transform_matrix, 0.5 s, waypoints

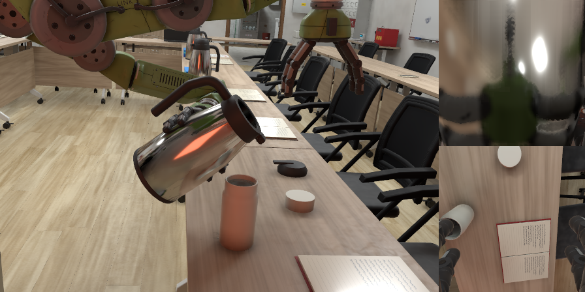R 633 2 322, 9 1 -100, 100 -5 9, 123, tips 18 -70 147, 18 69 148, -18 69 148, -18 -69 148. L 388 13 182, -21 -95 -24, -65 -5 75, 116, tips 18 63 148, 18 -70 146, -18 -72 145, -18 65 147. Camera 348 -846 465, 10 95 -31, 99 -8 7
right matrix: 0.046 0.995 0.086 0.633 0.999 -0.047 0.009 0.002 0.013 0.085 -0.996 0.322; gripper: 0.123; thumb: 0.018 -0.070 0.147; index: 0.018 0.069 0.148; middle: -0.018 0.069 0.148; ring: -0.018 -0.069 0.148
left matrix: 0.728 -0.654 -0.205 0.388 -0.313 -0.050 -0.949 0.013 0.610 0.755 -0.241 0.182; gripper: 0.116; thumb: 0.018 0.063 0.148; index: 0.018 -0.070 0.146; middle: -0.018 -0.072 0.145; ring: -0.018 0.065 0.147

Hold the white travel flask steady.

right matrix: -0.108 0.851 0.513 0.672 0.938 0.259 -0.232 -0.028 -0.330 0.456 -0.826 0.327; gripper: 0.104; thumb: 0.018 -0.064 0.147; index: 0.018 0.064 0.147; middle: -0.018 0.064 0.147; ring: -0.018 -0.064 0.147
left matrix: 0.519 -0.854 0.010 0.445 -0.185 -0.124 -0.975 0.077 0.834 0.505 -0.222 0.204; gripper: 0.102; thumb: 0.018 0.033 0.150; index: 0.018 -0.013 0.145; middle: -0.018 -0.014 0.145; ring: -0.018 0.013 0.145
